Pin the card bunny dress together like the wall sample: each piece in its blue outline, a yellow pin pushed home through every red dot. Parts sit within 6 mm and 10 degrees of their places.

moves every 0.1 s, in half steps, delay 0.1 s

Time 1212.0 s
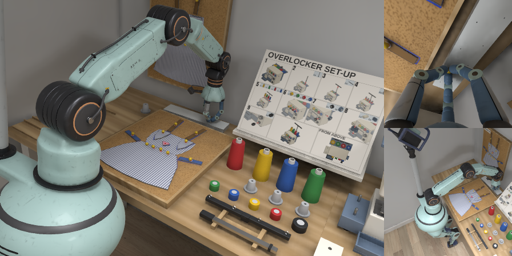C530 R530663561500600501552499586005t500491646i510506647m490506647e484559498

Rt500501499i496499498
Rm504499498
Ri497499498m503499498
Rt500501500i499500500m501500500
Rt500499500i501500500m499500500
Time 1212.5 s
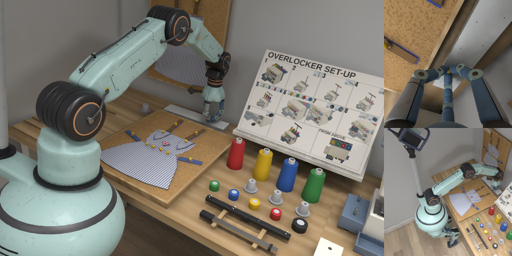C530 R530663561500600501552499586006t500491646i510506646m490506646e484559498

Rt500497500i503501500m497502500
Rt500495500i504502500m496503500
Rt500494500i505503500m495503500
Ri502502500m498501500
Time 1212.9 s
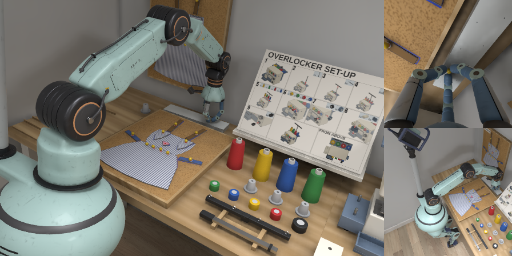C530 R530663560500600501552499586013t500487646i513507646m487508647e484559498

hold
Ri499500500
R500500503
R499500504
hold
